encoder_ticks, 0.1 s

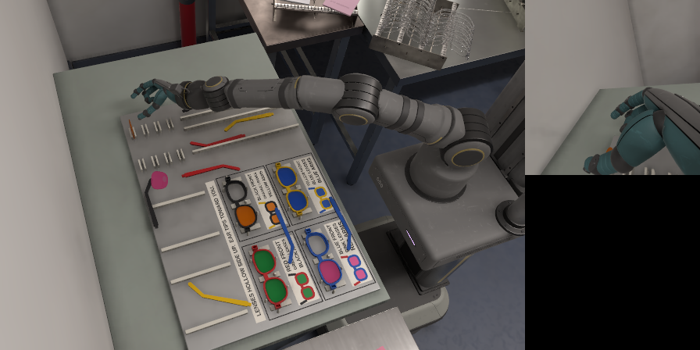R joints 22 65 -21 56 119 3 -23, 681 -386 113, 87 6 -49, 0 -99 -10, 40, tips 13 3 104, 13 75 105, 5 36 63. Torso joints 569. Base. Camera 755 419 1088, -25 -46 -85, -93 35 9
2301,2790,1807,2681,3402,2083,1790,40,13,3,104,13,75,105,5,36,63,569,0,0,2048

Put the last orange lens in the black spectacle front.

2244,2878,1672,2652,3539,2128,1790,40,13,4,105,13,75,105,5,36,62,570,0,0,2048
